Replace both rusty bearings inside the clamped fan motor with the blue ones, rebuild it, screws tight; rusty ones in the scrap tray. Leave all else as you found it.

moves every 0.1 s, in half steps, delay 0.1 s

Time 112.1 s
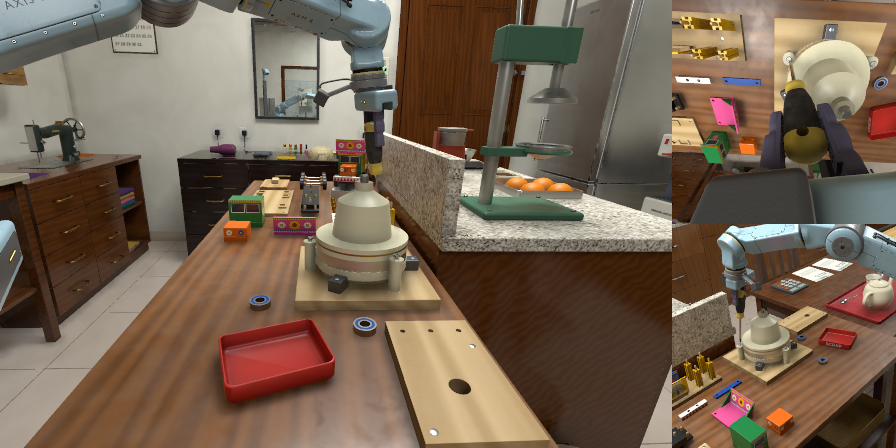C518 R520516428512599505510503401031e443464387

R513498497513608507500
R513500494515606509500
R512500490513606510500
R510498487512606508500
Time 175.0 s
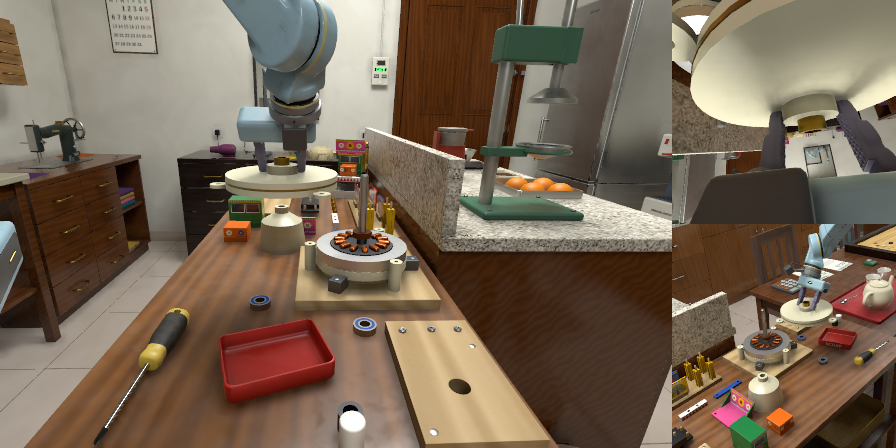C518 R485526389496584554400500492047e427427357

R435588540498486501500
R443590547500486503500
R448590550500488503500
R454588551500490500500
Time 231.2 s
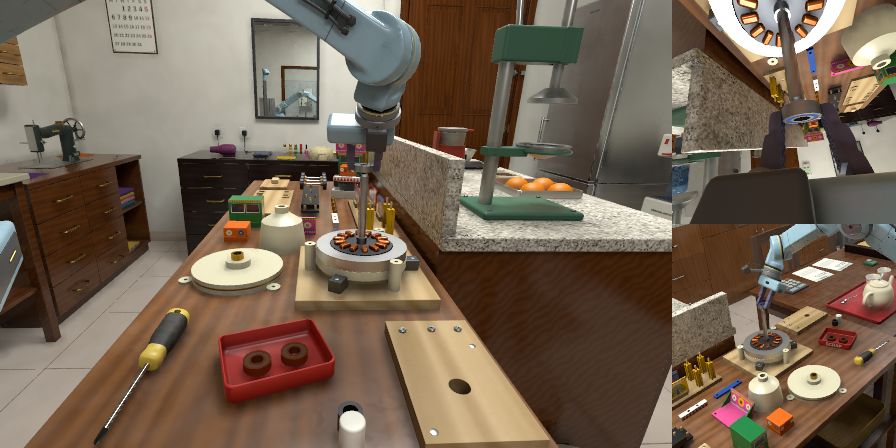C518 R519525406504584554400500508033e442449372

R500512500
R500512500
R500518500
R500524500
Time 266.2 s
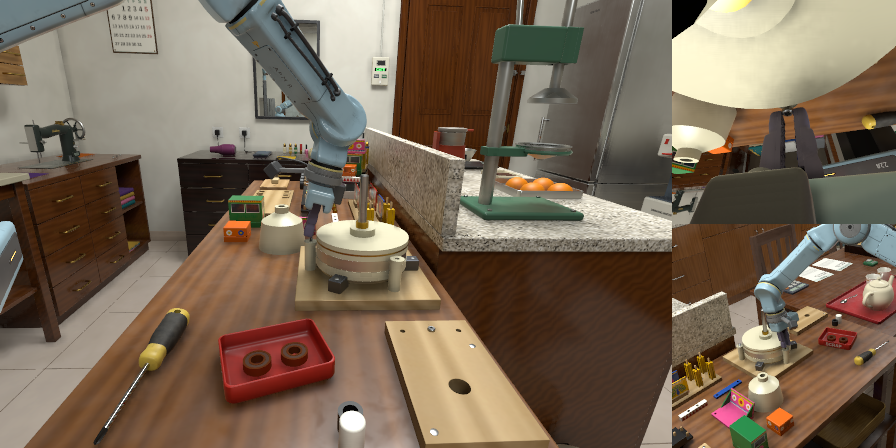C518 R490556406476597499507500400010e449457368

hold
hold
R498502501
R497502503
R497506503
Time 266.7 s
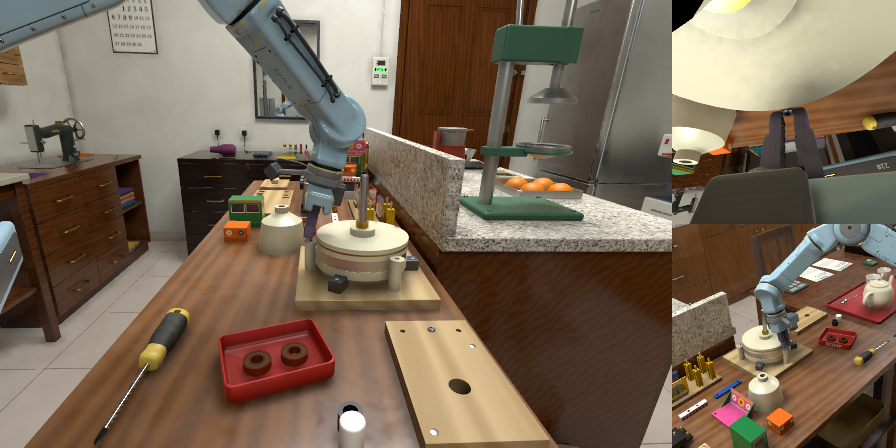C518 R490557406476597499507500400010e450457368

R498508501
R500508500
hold
hold
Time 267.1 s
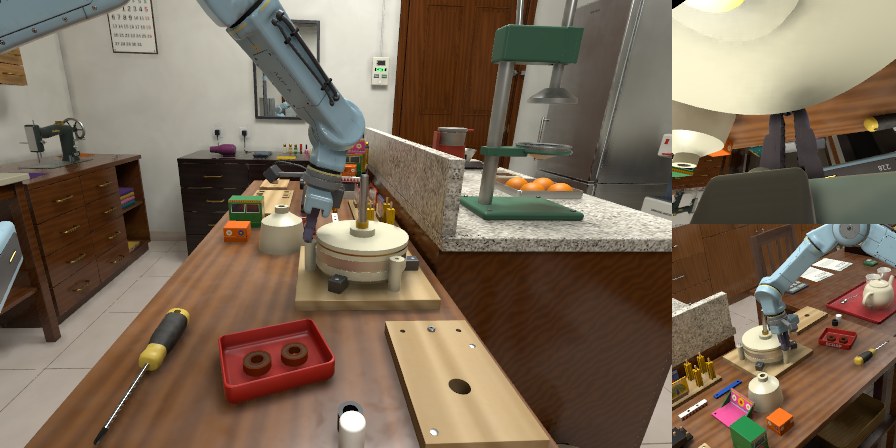C518 R489558406476597498507500400010e450458369

R500502500500510500500
R501502502500520500500
R501502502500524500500
R501500502500522500500
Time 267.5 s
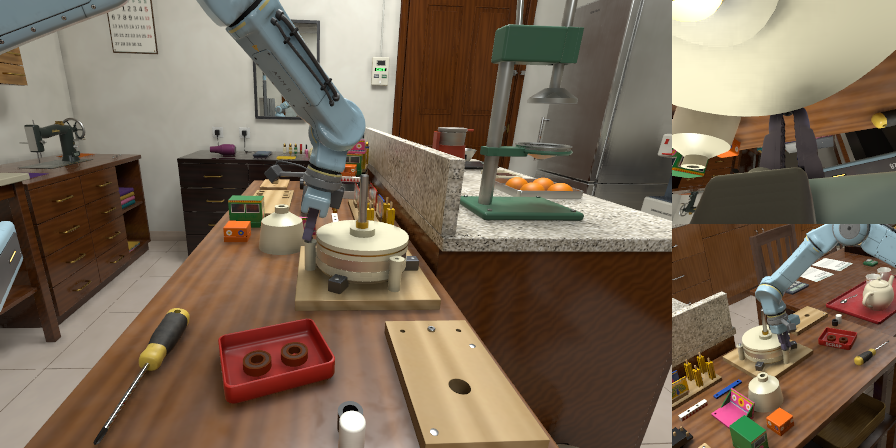C518 R489558406476597501497500400010e450458369

hold
R500496500500504500500
hold
hold
R500498500
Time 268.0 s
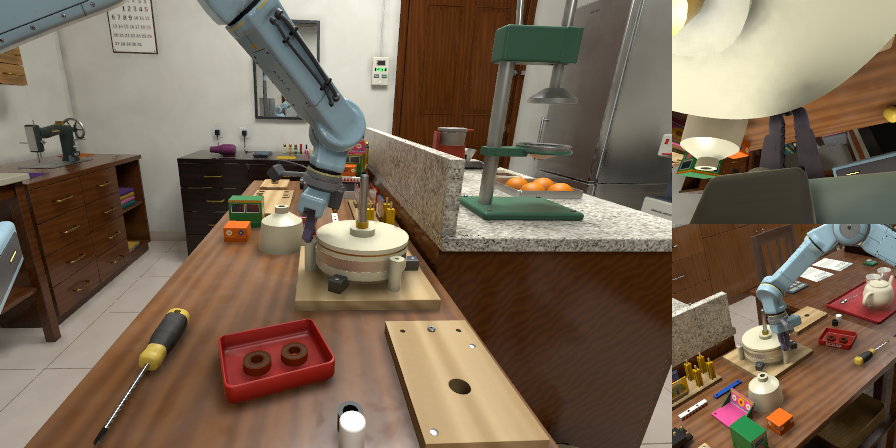C518 R489558406476597503489500401010e449457368

R500500500500500500509
hold
R500500500
hold
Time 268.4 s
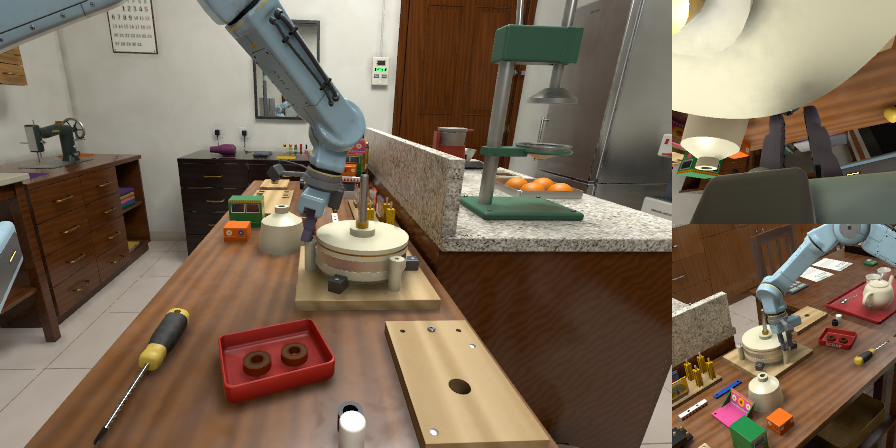C518 R489558406476597503489500401019e449457369

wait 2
R500498503
R501494504
R501484504
R500474497500498500500
R502474477500488500500
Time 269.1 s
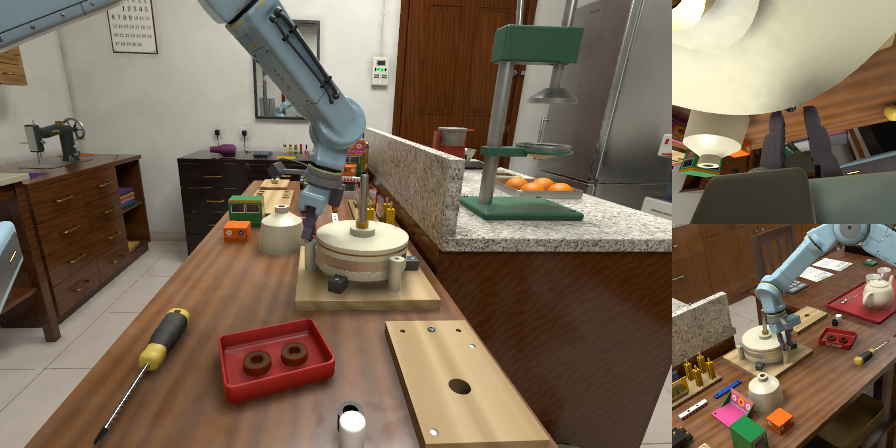C518 R490556407476597503490500401019e448456368

R507480455500474500500
R519486428500450503500
R530490406500428503500
R542496399501412502500
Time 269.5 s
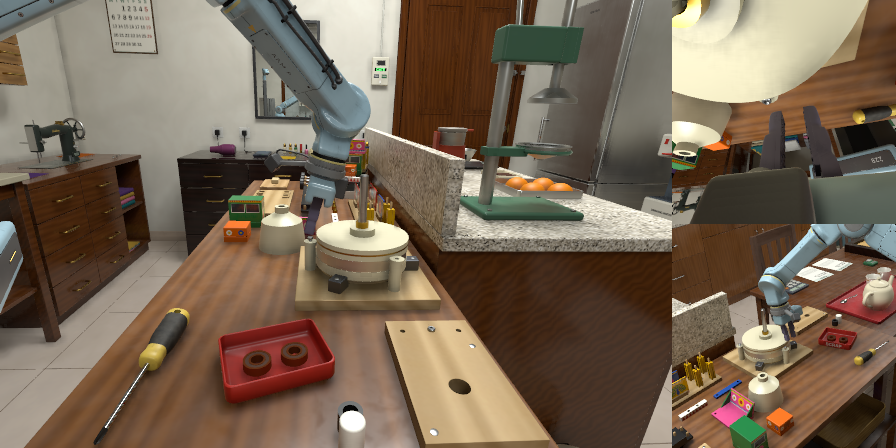C518 R491552398476597497510500401019e449453364

R548502404501402502503
R555508412498398501500
R559514421498398501500
R564518427498398501500
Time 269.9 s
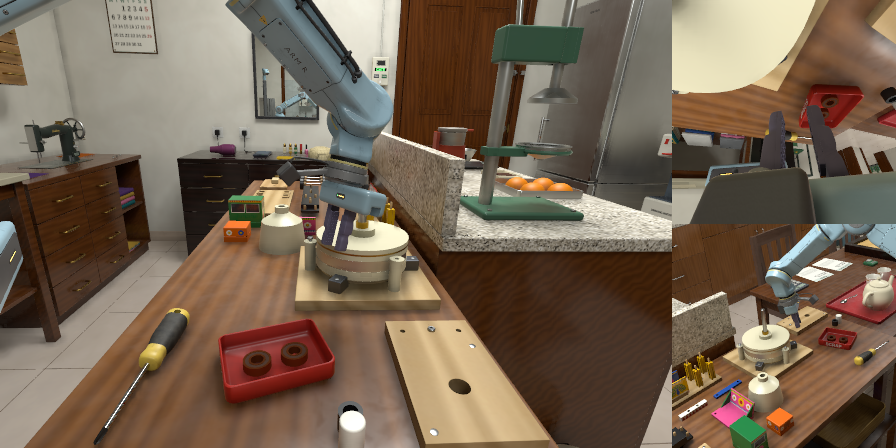C518 R503552375484597480578500437022e454456353

R571522432500398500500
R579528438500400500500e524532457
R584534445499402498500e527540454
R583536456499416498500
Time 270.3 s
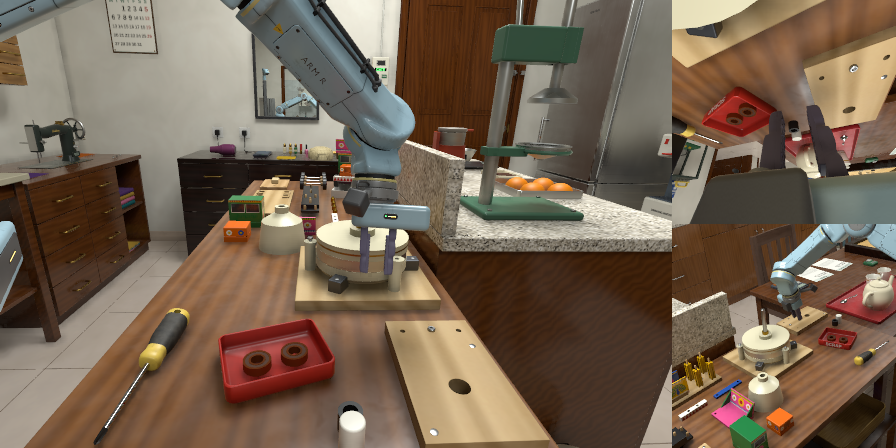C518 R517556362499596473600501499022e457460346

R579536464499428498500
R564534477502450499500
R545530486502468499500
R523526494502484499500
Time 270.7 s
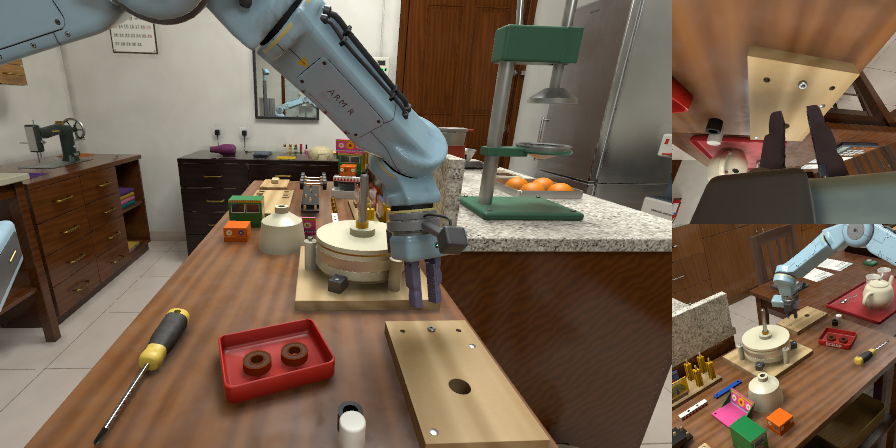C518 R533564354513596476587501549022e463471340

R507526499
R500516500
hold
hold
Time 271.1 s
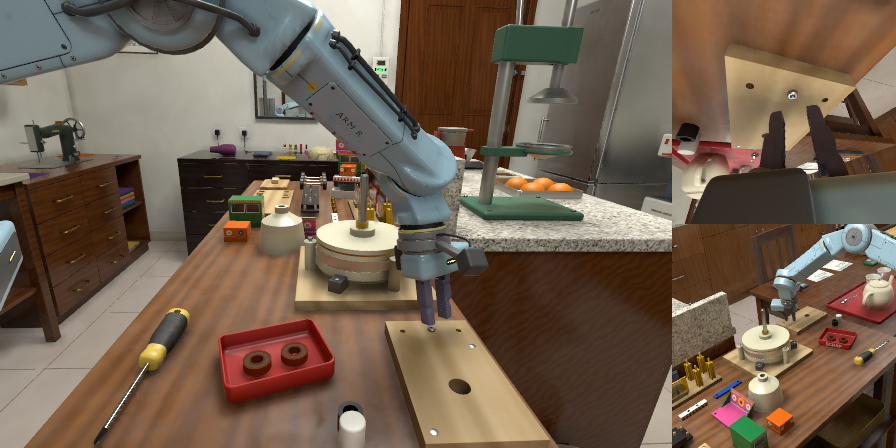C518 R536569353515596477584500555022e464476339

hold
R501510504
R501518507
R502522506
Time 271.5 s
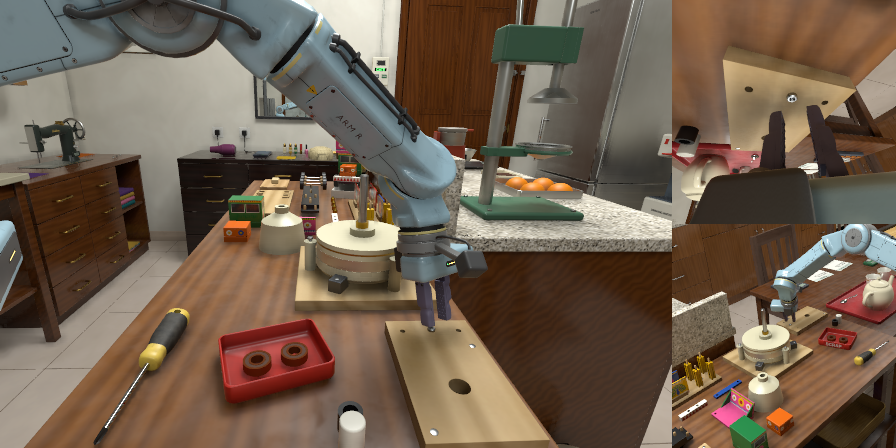C518 R536570354515596477584500555022e465476339

R501518502
R500512500
hold
hold
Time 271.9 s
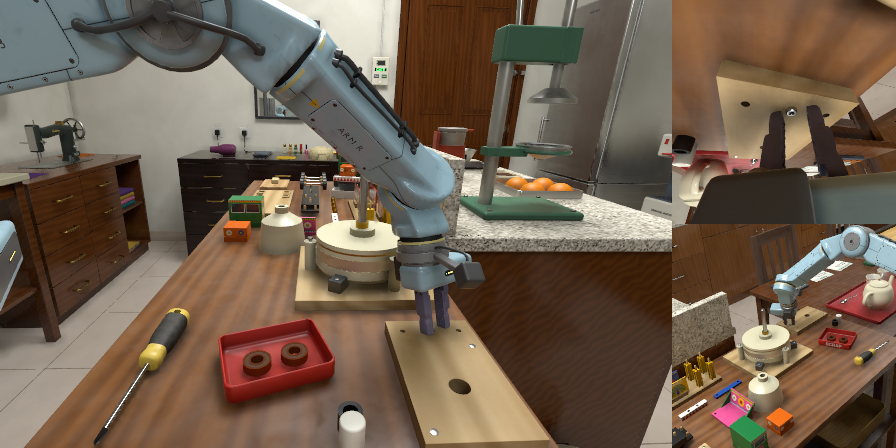C518 R536573354515596477584500555022e465479340

R504502502500500500494
R505502503500500500487
hold
hold
R501500502498500501497
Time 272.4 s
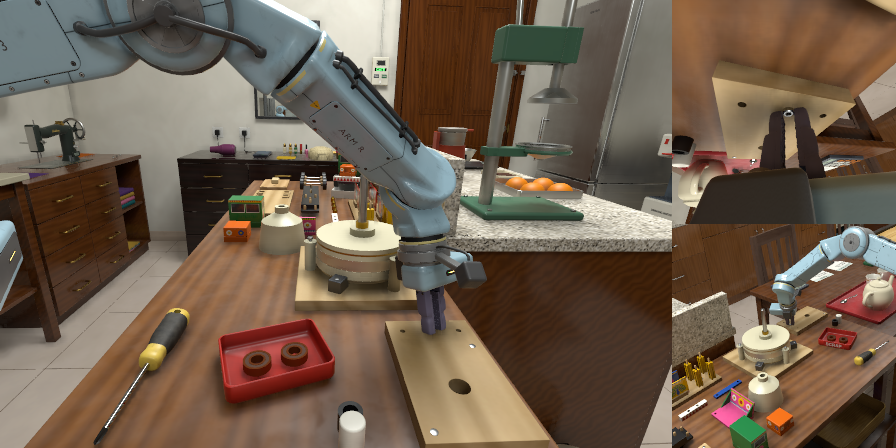C518 R537573354515596477584500555010e465480340

hold
R500502500500500500497
hold
hold
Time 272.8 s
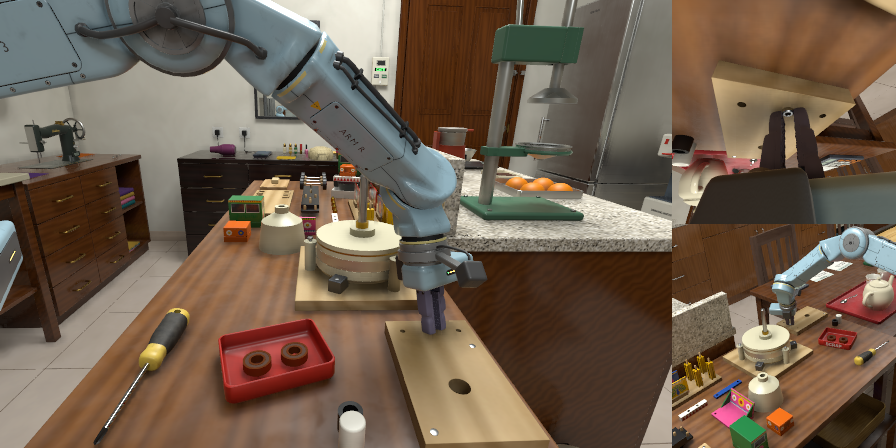C518 R537573354515596477584500555010e465480341

R500490500
R500478500
R501472502
R498474504
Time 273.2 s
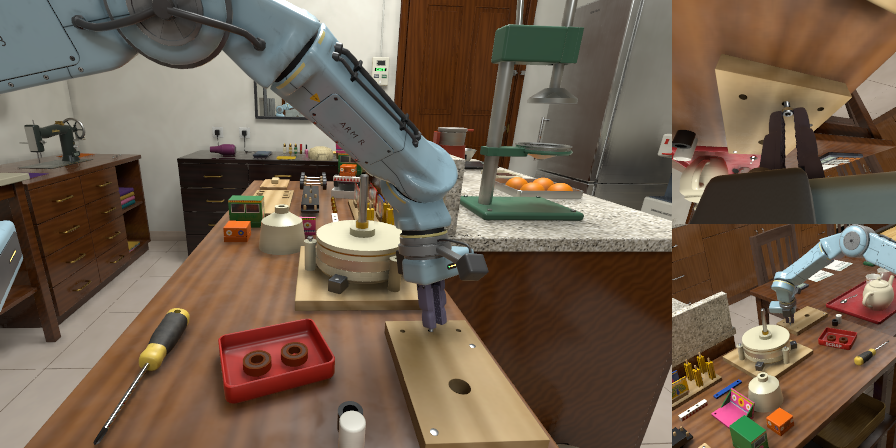C518 R537569355515596477584500555010e465477340

R494468521
R488458543
R480448573500498500500
R474442591
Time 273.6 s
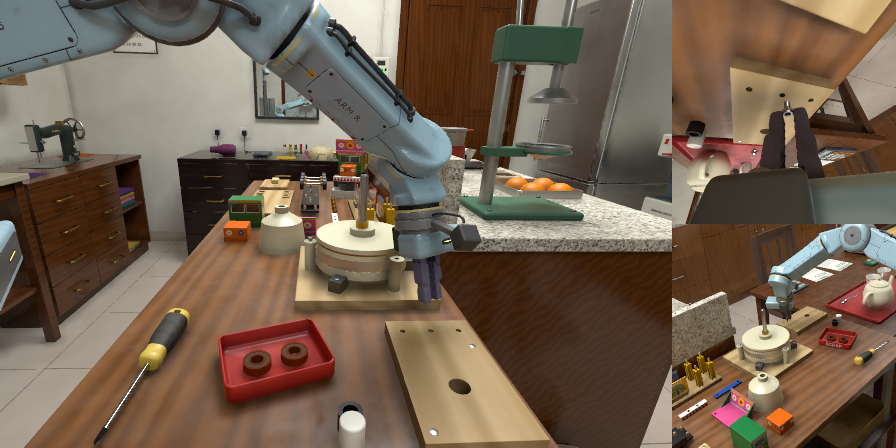C518 R535562361515596477584500555010e463473343

R472446592
R474456585
R481476565e488492533
R488490546e495502522
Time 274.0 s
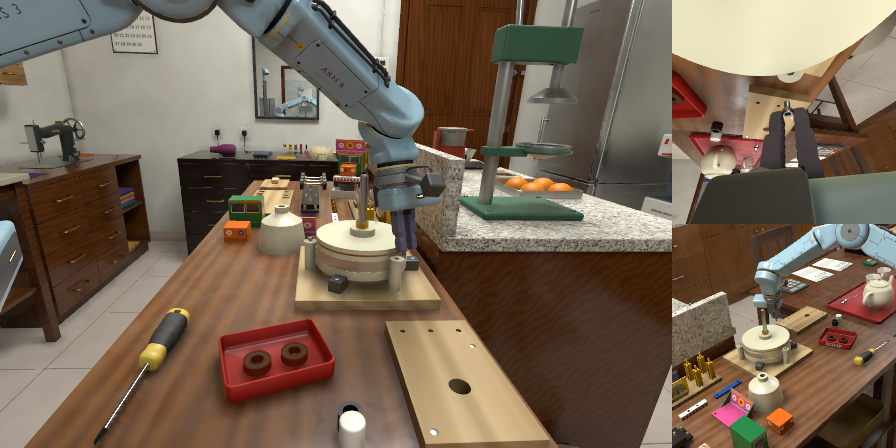C518 R529552380515596477583500555010e459467354

R495508519e502510512
R498520507
R500516500
hold
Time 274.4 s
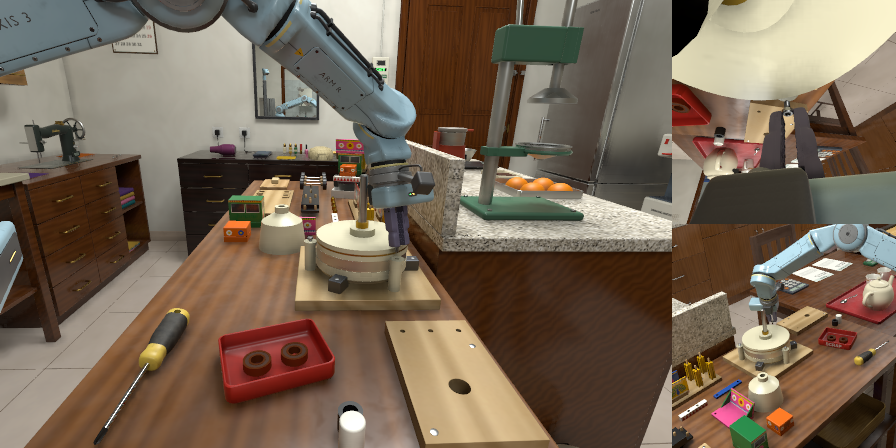C518 R528554384515596477583500555010e459468357

hold
hold
R500508497
R500512497
R500514497
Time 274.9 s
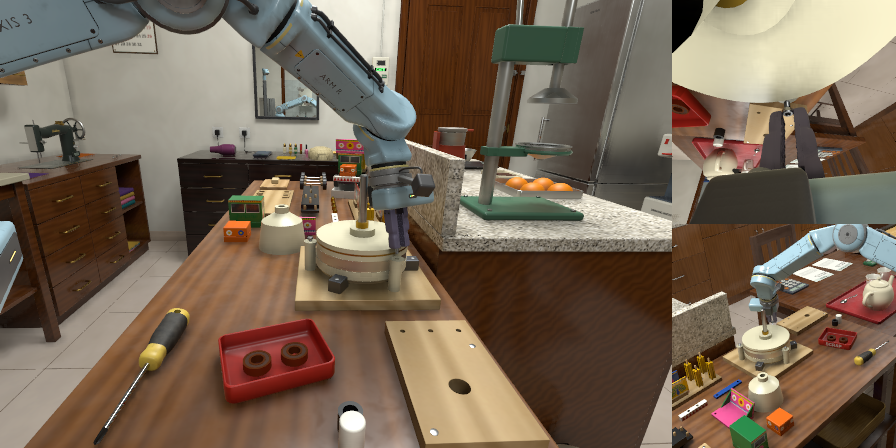C518 R528555384515596477583500555010e459469357

R502512499
hold
hold
hold
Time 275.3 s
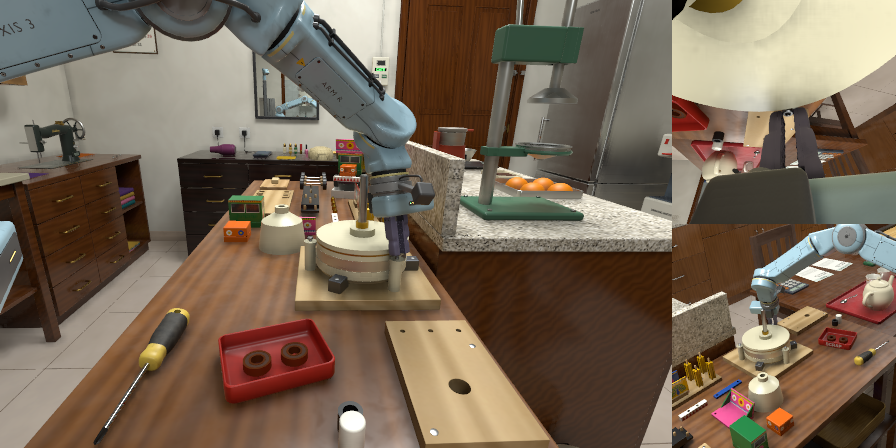C518 R528557384515596477583500555010e460470357

R498500501
R498502501
R498506501
R498510501
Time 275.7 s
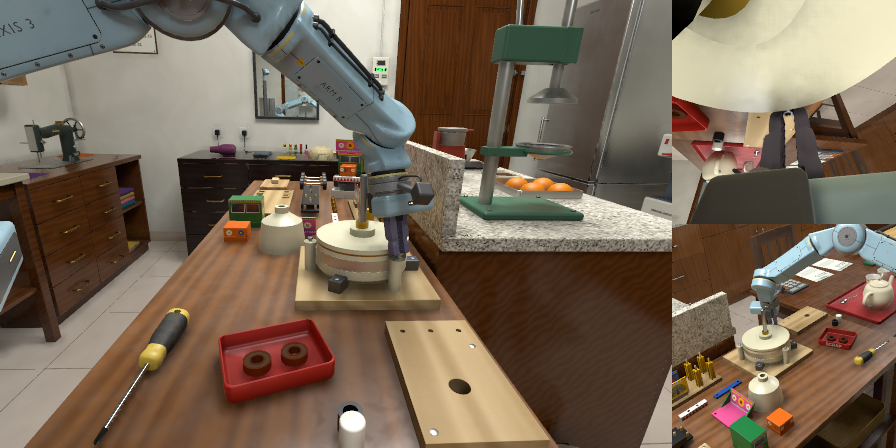C518 R528557384515596477583500555010e460470357

hold
hold
R498502501500508500500
R498502501500518500500
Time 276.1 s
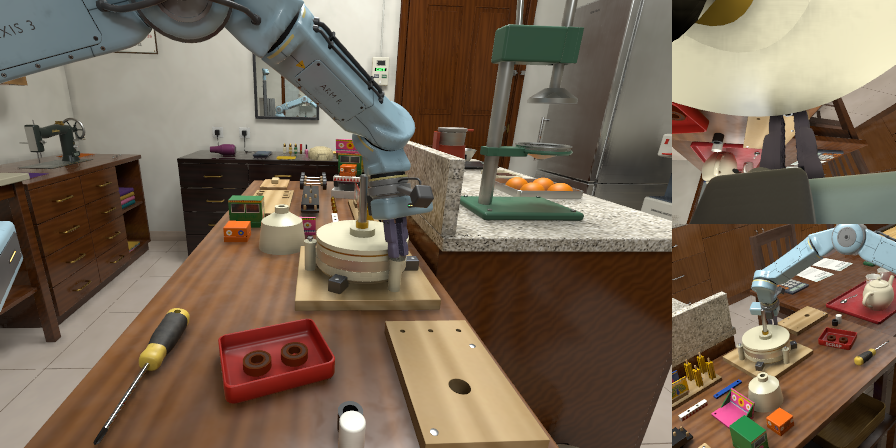C518 R528558384515596477584500555010e460470357

R498502501500524500500
R498502501500522500500
R498500501500514500500
R498498501
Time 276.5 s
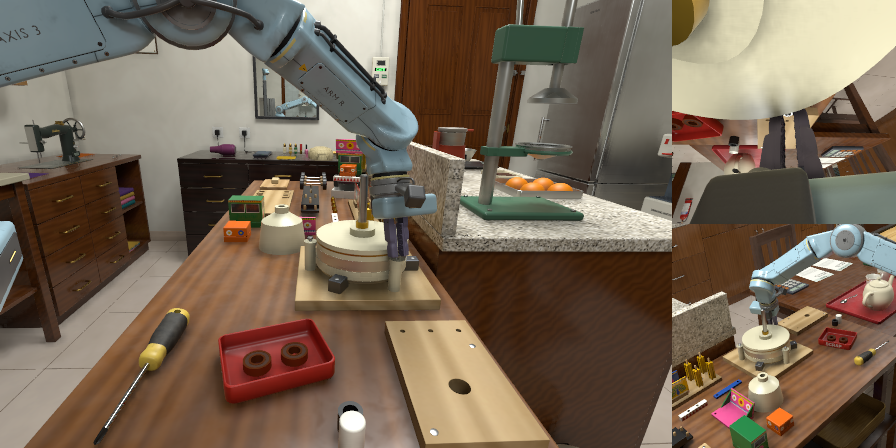C518 R528558384511596475591500541010e460472359

hold
hold
hold
R500500500500500500509
R500502500
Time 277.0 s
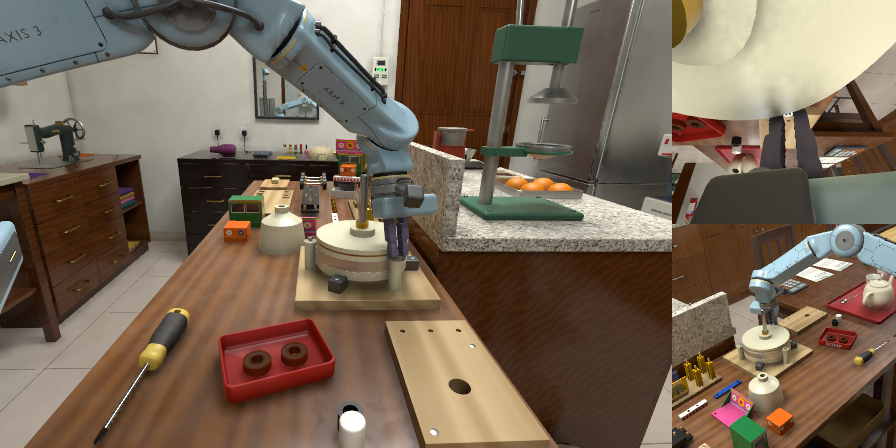C518 R528558384511596475592500540010e460472359

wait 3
R500500500
hold
hold
R499498498
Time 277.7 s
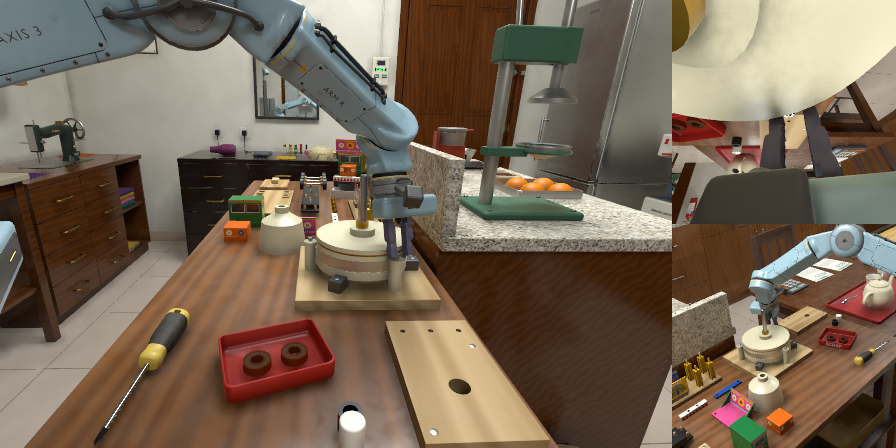C518 R528558384511596475592500540019e460472359

R496494498
R496484498
R496476495500500500504
R488480476497500500500
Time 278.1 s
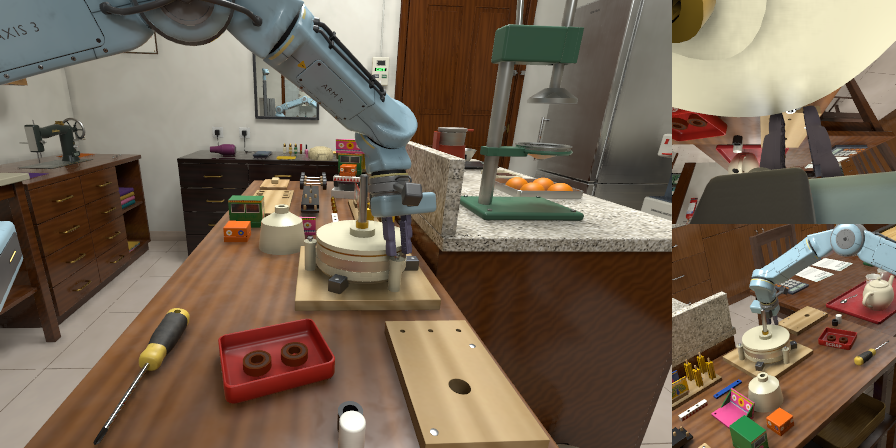C518 R527556384511596475592500540019e459471359

R478492451494502499508
R464504421492506496500
R455512400488510494506
R450516391484512493500e485454463
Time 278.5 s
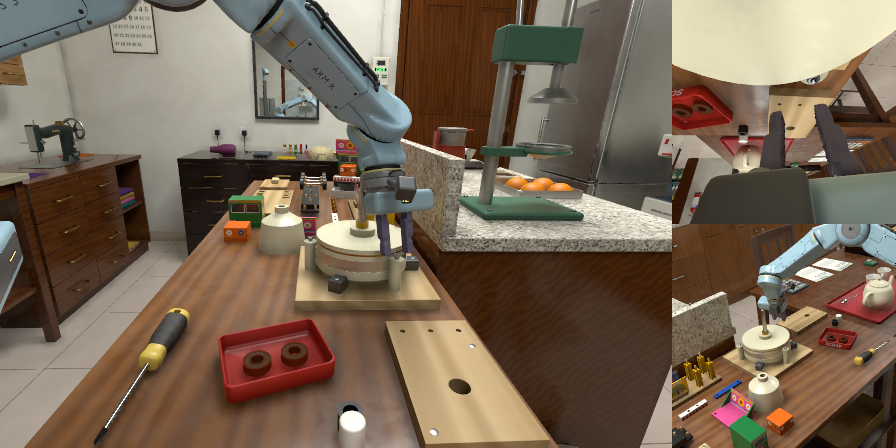C518 R523554374512595471592500538029e457462354

R450518388482512494504
R452520390481512495500
R452520390481512495500
R454522396483510495500
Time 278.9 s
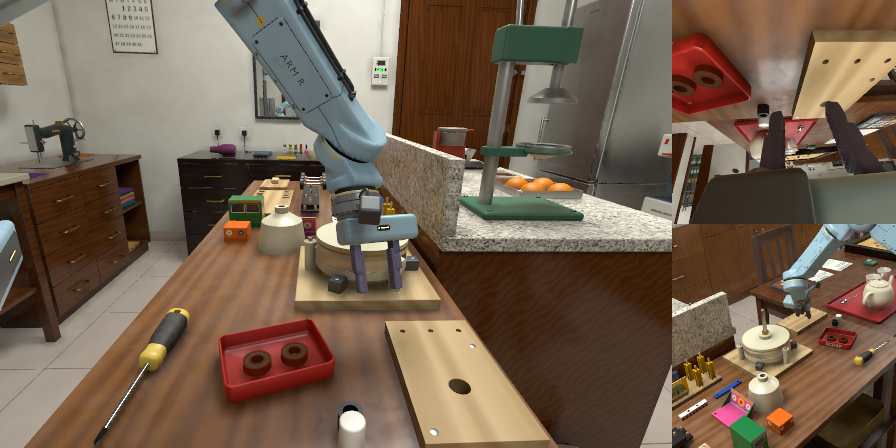C518 R512558350513590458595500530038e454454347

R459520405486508496500
R466522420489506499500
R477520444493504498500
R490524462
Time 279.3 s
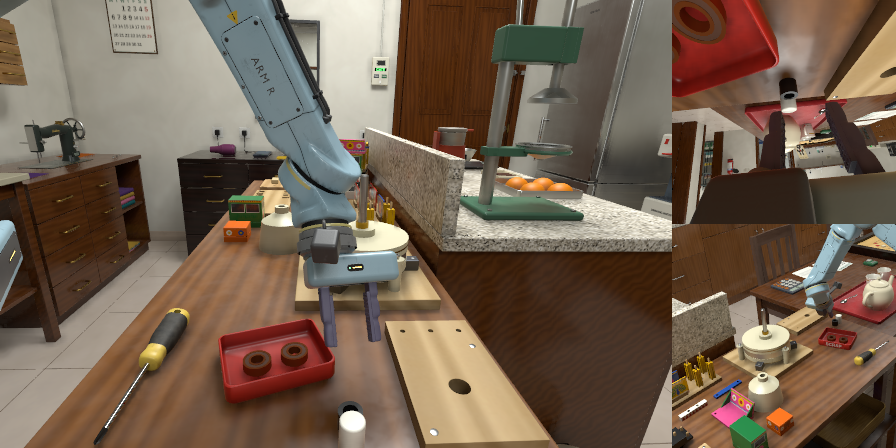C518 R502564328513584448597500524038e453452344

R501524479
R504516489
hold
hold
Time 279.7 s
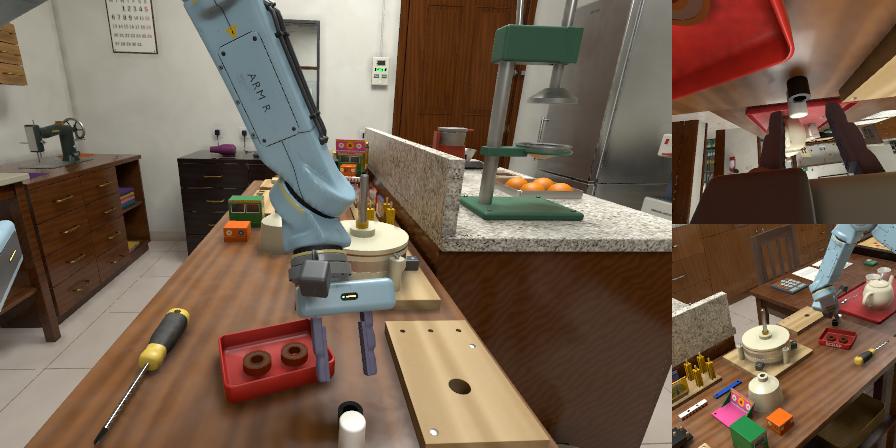C518 R502567324513584447597500523038e455454344

hold
R505516493
R507532484e516528487
R510544474
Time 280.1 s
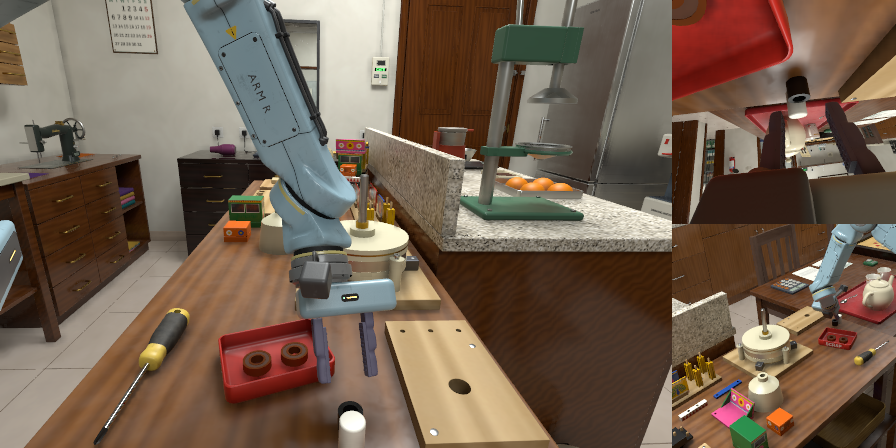C518 R502570323513584447597500523038e456457342

R509542472500500500491
R507528484
R506510495
R503500500
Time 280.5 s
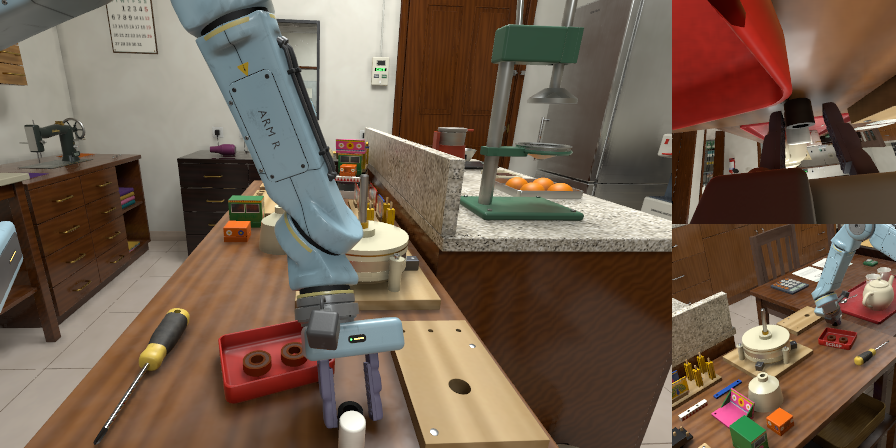C518 R504577318513584447597500523029e459462341

hold
R501500502500500500471
hold
hold
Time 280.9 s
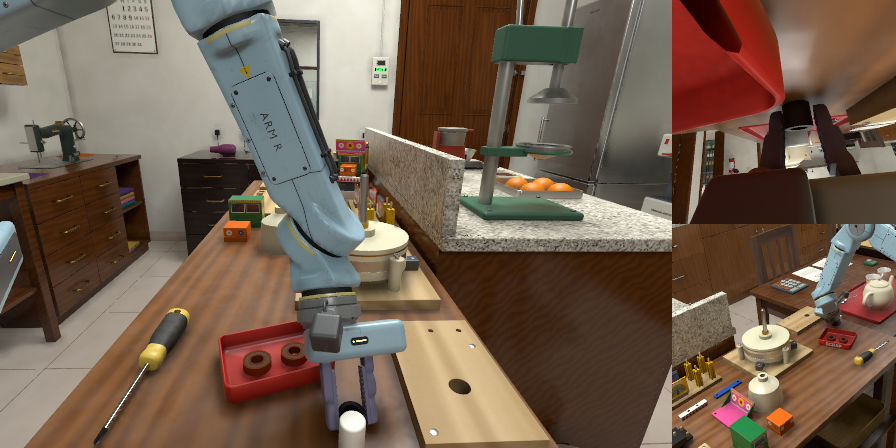C518 R505577319513584447597500523025e459463341

hold
hold
hold
R500488500
